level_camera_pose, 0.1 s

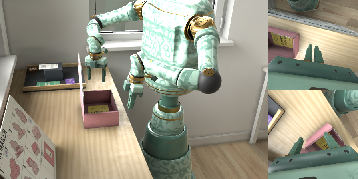R -178 707 1531, 0 100 0, 96 0 -28, 71. L 8 668 1181, -15 99 4, 21 7 -98, 9. Base. Camera 839, 2 45 89, 100 -4 0
R455677633500600500596500472071 L502667545485599504521507402009 B500500500

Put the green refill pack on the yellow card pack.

R452676644501600500590499457068 L502667545485599504521507402010
